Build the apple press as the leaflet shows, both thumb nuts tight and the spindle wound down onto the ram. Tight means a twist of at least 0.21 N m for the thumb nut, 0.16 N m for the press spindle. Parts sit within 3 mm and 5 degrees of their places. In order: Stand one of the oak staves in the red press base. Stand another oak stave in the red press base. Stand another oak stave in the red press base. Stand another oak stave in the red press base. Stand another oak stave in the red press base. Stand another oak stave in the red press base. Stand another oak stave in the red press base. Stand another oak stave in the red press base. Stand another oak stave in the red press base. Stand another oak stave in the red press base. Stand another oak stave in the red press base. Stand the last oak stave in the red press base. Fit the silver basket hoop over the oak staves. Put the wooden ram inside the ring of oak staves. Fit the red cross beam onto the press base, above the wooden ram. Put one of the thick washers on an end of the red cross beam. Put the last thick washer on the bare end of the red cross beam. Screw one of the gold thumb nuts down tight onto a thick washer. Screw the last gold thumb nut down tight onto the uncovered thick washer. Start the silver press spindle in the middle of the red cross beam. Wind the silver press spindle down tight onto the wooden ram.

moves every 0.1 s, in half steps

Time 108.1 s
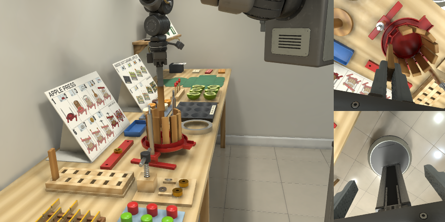C517 R597518553500600500582500557110e633430602 L491567545500600499512499401009e473473493

L498596499
L499574497e499544513
L501542498
hold
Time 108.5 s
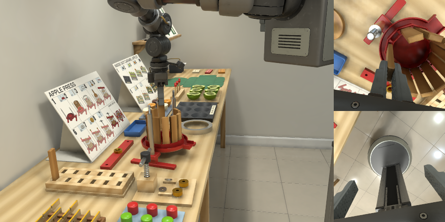C517 R597518553500600500582500557110e633430602 L491582545500600500512500401009e472482496

hold
L498498499
hold
L500506500
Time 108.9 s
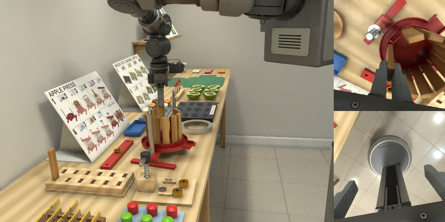C517 R597518553500600500582500557110e633430602 L491582545500600500512500401009e472483496

L500518500
L499526497
L498526499
L500524500
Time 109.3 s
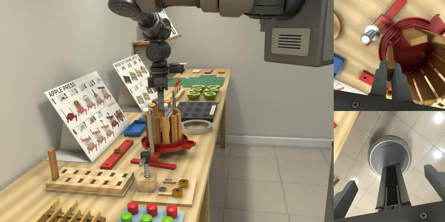C517 R597518553500600500582500557110e633430602 L491587545500600500512500401009e472486496

L500524500
L500518500
hold
hold
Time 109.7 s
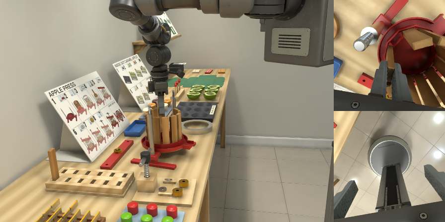C517 R598518553500600500582500557110e633430602 L491590545500600500512500401009e472488497

L498502499500500500515
hold
hold
hold
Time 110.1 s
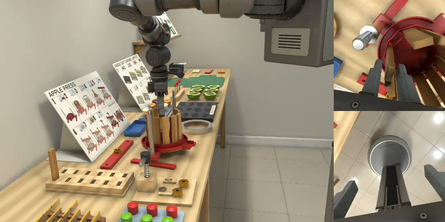C517 R597518553500600500582500557110e633430602 L490591545500600500512500401024e472488497

hold
hold
hold
L502470501
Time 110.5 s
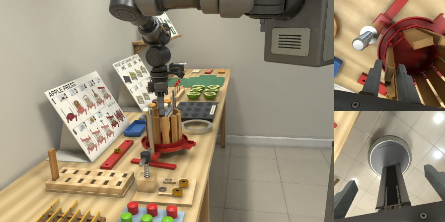C517 R597518553500600500582500557110e633430602 L490591545500600500512500401024e472488497

L498438499
L488418488500494500500
L472418473500488500500
L446442453500478500500
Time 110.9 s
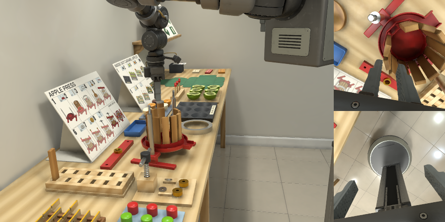C517 R598518553500600500582500557110e633430602 L487574541500600500517500402024e471479491

L426474438500468500500e484482419
L414496426500462500500
L414500426500464500500
L416500427498464499500
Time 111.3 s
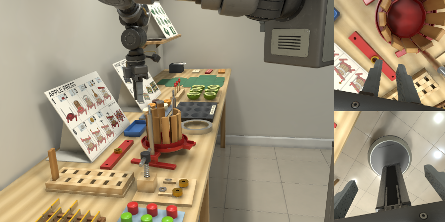C517 R597518553500600500582500557110e634430602 L469573527500600500542500409024e468478473

L416500427498464499500
L415500429500464500500
L415500429500464500500
L414500426499462502500e502504449
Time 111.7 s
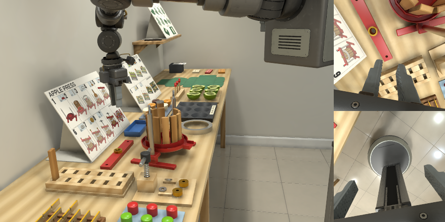C517 R597518553500600500582500557110e634430602 L451573512501600500564500423024e467480459

L414500426499462502500e503502458
L415502429499464502500
L416504427499464502500
L416508427500464500500
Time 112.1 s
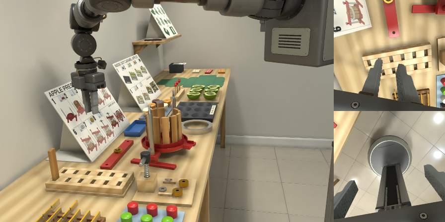C517 R597519553500600500582500557110e633430602 L434573497500600500582500443024e468482452

L417512430500464500500
L417518430499464502500
L419526431499466502500
L423540437499468502500
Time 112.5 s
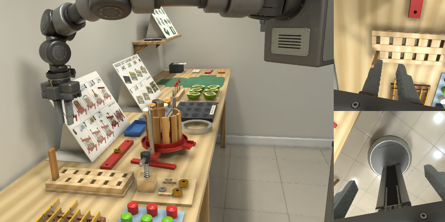C517 R597518553500600500582500557110e633430602 L417578482501600501594500465024e467486453

L428552443499470502500
L449560461499478502500
L472558479499490502500
L491540492499496502500
